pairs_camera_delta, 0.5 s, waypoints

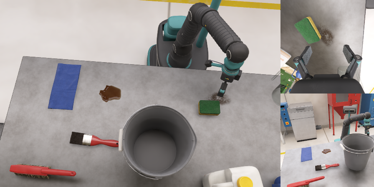R 375 -32 1205, 3 53 85, 40 -79 47, 92. Camera 2090, 0 -36 -93

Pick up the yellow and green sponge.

position x=-30 y=+58 z=-25 rotation rx=-2.2 ry=-10.6 rz=-16.4 grip=-3
